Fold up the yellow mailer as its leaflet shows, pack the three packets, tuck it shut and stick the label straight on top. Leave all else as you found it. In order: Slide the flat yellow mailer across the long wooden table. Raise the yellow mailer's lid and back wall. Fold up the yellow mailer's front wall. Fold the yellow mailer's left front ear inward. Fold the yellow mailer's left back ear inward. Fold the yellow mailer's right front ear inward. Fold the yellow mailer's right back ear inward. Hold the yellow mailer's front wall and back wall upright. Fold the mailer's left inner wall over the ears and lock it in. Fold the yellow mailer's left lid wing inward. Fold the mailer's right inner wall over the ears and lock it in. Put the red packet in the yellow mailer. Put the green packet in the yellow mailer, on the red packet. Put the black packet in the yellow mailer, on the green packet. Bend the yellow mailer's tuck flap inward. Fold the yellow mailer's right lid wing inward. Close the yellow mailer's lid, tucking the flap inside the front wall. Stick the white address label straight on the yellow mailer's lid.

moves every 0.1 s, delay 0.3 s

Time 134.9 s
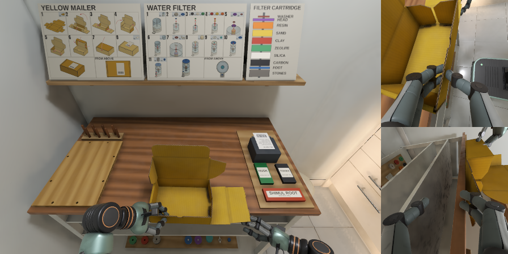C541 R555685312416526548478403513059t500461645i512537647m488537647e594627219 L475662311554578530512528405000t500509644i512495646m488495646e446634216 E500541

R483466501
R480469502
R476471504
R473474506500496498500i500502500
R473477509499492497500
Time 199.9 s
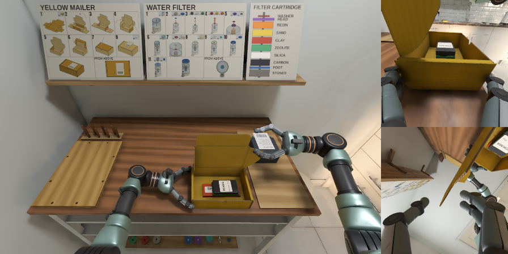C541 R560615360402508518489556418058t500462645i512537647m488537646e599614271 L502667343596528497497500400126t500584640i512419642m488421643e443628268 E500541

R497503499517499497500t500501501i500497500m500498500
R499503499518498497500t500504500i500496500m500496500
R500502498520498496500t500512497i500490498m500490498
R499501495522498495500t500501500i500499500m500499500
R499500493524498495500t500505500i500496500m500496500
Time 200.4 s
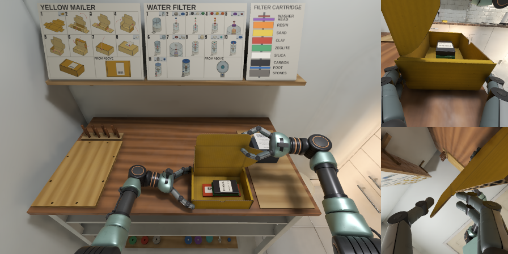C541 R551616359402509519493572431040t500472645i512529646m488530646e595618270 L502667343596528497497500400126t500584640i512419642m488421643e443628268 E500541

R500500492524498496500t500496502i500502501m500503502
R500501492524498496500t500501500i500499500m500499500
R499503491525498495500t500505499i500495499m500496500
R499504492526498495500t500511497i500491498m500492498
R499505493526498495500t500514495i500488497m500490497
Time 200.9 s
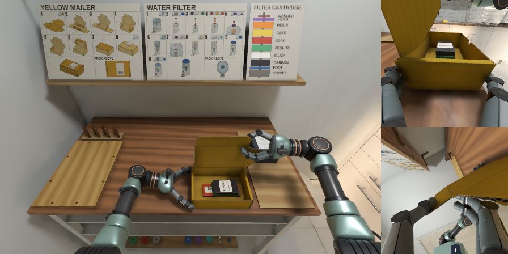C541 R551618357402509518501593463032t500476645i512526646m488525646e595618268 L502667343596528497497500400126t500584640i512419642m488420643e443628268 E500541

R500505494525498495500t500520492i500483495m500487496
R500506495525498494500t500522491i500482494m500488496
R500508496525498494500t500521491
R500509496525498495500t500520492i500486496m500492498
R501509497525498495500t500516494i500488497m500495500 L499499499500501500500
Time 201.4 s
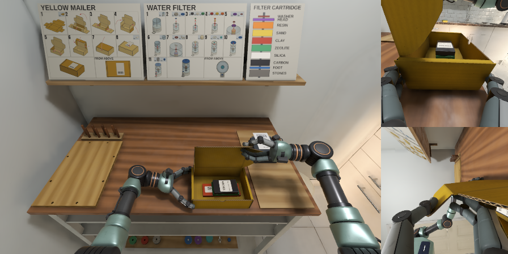C541 R551619354402508518509599505020t500480643i512520645m488515643e596620265 L502667343596528498497500400126t500584640i512419641m488420643e443628268 E500541

R501509498524498495500t500513495i500489497
R501508498525498495500t500509496i500492497m500501501
R501508499525498495500t500508497i500492498m500500501
R500508499525497495500t500506499i500490497 Lt500465509i500532509m500525507
R499509500523497496500t500505499 Lt500479502i500525504m500513502
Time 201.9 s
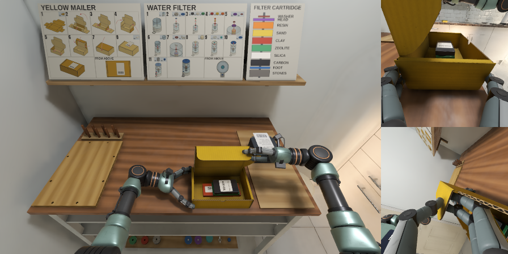C541 R551623352402509519517587546000t500491642i512512644m488505641e596621263 L502666343596528497497500400126t500584640i512419642m488420643e444628268 E500541

R499506499515498497500t500502500i500493498m500499500 Lt500493500i500514502m500503500
R498502499506500499500t500499501i500496498m500503501 Lt500506498i500498499m500495499
Rt500497502i500498499m500505502 Lt500510497i500495498m500493497
R498500499t500495502i500499499m500507502 Lt500509497i500493498m500491497
Rt500495502i500499499m500506502 Lt500519496i500484497m500485496
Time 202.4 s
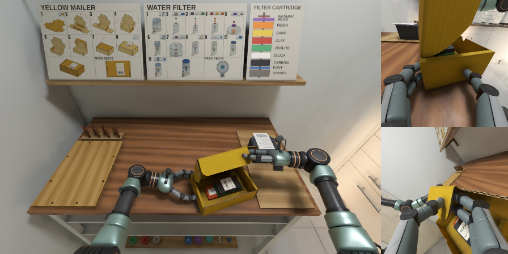C541 R551627352402509518519563575000t500492642i512513646m488506643e595621263 L502667343596528497497500400079t500546650i512449650m488450651e443628268 E500541

Ri500501500m500505502 Lt500523496i500479496m500480496
Rt500500501i500499500m500502501 Lt500518497i500483497
Rt500505499i500498500m500498500
R499499499500500500500t500507498i500496499m500496499 Lt500503499
hold
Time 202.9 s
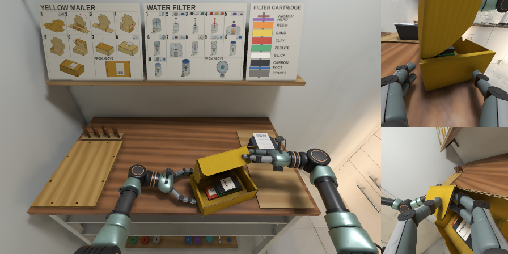C541 R551627352402508518520561576010t500486644i512514645m488513645e595621263 L502667343596528497497500400111t500564647i512436648m488435647e443628268 E500541

Rt500507498i500495499m500496499
Ri500494498
hold
Rt500504498i500496498m500501500 Lm500499500
Rt500502499i500498499m500503501 L499499496500497499500t500503498i500496498m500496498
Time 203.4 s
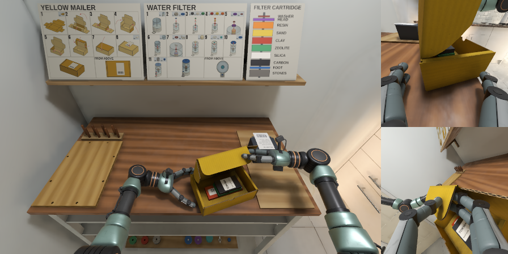C541 R551626352402508518519561577007t500488645i512514646m488511645e596621263 L502667343596528497497500400126t500578644i512423645m488424645e443628268 E500541

Rt500501499 L499499492500493499500t500499500i500500499m500499500
Rt500501500i500499500m500503501 L499499488500490499500t500506496i500493496m500494496
Rt500501500m500503501 L499498489501490498500t500501500i500499500m500499500
Rt500500501 L499499489501490498500t500509495i500492495m500492495
Ri500499500 L499499489500490498500t500500501i500500499m500499499
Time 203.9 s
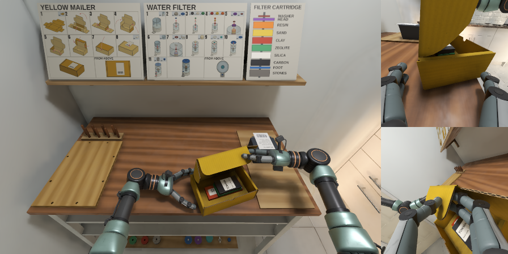C541 R551627352402508518519561577009t500487645i512514646m488511645e595621263 L502667341596527503503500400126t500579643i512422644m488421644e443630264 E500541

L500499489500490498500t500507495i500493495m500493495
Ri500500499 L500499490500490498500t500501499i500498499m500498499
Ri500500499m500501500 L503500491501490497500t500507494i500493495m500493495
Ri500501500 L508499493501491497500t500508493i500492494m500492494
L514499497501494497500
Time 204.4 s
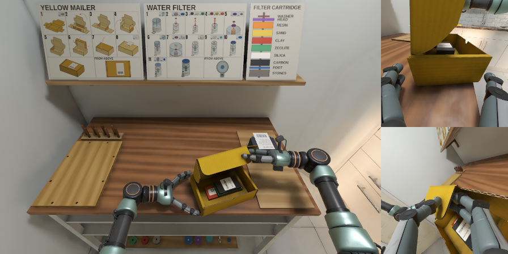C541 R551627352402508518519561577011t500486646i512514646m488514646e595621263 L502666337595524520520501402126t500586639i512415640m488415640e444635249 E500541

L518499503501497497500
L514499504
Ri500499500 L506499502500500499500
Rt500498499
Lt500500501i500502501m500502501
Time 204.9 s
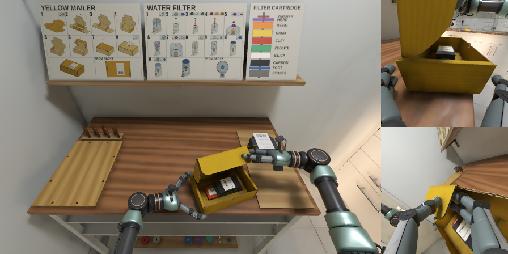C541 R551626353402508518519561577012t500486646i512515646m488515646e595621263 L507666336593520530531500405126t500594632i512407634m488407634e450635241 E500541

Lt500499501
Lt500491506i500509505m500509505
Lt500497502i500502501m500502501
R499499499500500500500 Lt500490506i500507504m500507504
Lt500483508i500513506m500513506
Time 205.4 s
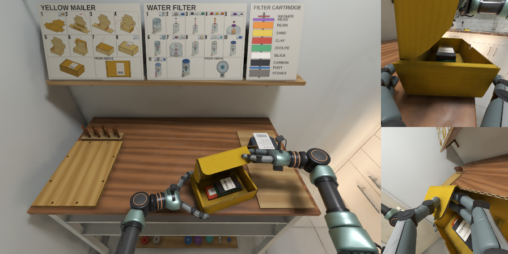C541 R551626353402508518519561577014t500483645i512514646m488515646e595621263 L509666336593519530531500405126t500595632i512408634m488408634e451635241 E500541

Lt500477510i500518508m500518508
hold
Rt500502500i500501500 Lt500481507i500515506m500514506
R499500499499500500500t500500501i500502500m500502500 Lt500505498i500495498m500495498
R498499498494501501500i500503500 L498499503500504500500t500494503i500504502m500504502
R498498498488501501500t500499500i500503501 L496499507500509500500t500481508i500514506m500514506
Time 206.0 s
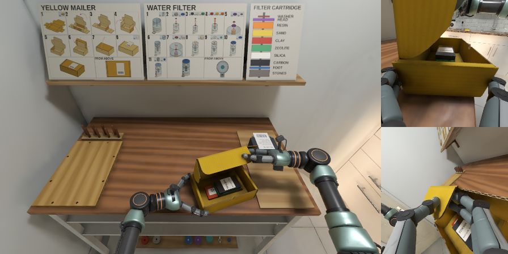C541 R552626353402508518519561577015t500483645i512514646m488515646e596621263 L508666336593519530531500405126t500583639i512418640m488418640e451635241 E500541

R498498498485501502500 L494499510500512500500t500474509i500520508m500520508
R498497498484501502500i500501500 L493499510500512500500t500475508i500521508m500521508
R498497497485501502500i500500499 L493499509500512500500t500476508i500521508
R500497497484502503500t500498499i500503500m500504500 L494499508500512500500m500521508
R505495498478502504500t500498499i500504500 L494499508500513500500
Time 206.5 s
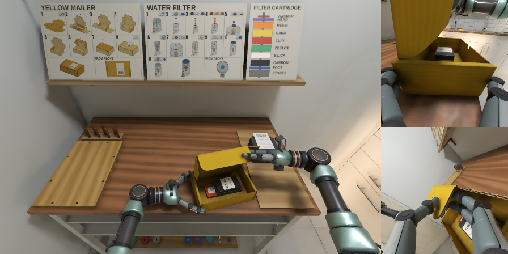C541 R551626352402508518519572567019t500481646i512517647m488516646e596621263 L507666339596519519520500402126t500581640i512417639m488417640e448634249 E500541

R511491499472503505500t500498499i500505501 L494499508500512500500
R516488500468503506500t500497499i500506501m500505501 L495499505500509500500
R519489500468503506500t500497499i500505500m500504500
R528490500473502505500t500497499i500503500
R538492499480502504500t500499500m500502500
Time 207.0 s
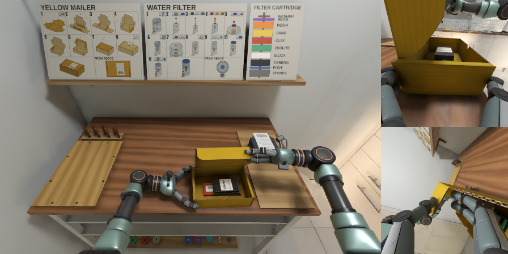C541 R554623352402509519515593534027t500477646i512521647m488520646e598620262 L504666343598519500500500400126t500582640i512417639m488417640e444629266 E500541

R544494499486501503500
R544497499490501502500t500501501
R530497499
R511498498
R500498498500500500500
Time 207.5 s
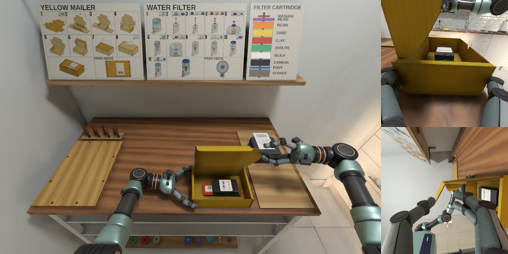C541 R569620352402509519509600497033t500474645i512524647m488524646e606613264 L504666343598519498498500400126t500582640i512417639m488417640e444628269 E500541

hold
R499499500501499499500t500499500i500501500m500502500
R501503504509496495500
R504506509518492490500t500497500i500502500m500502500
R505508512523489486500i500502500
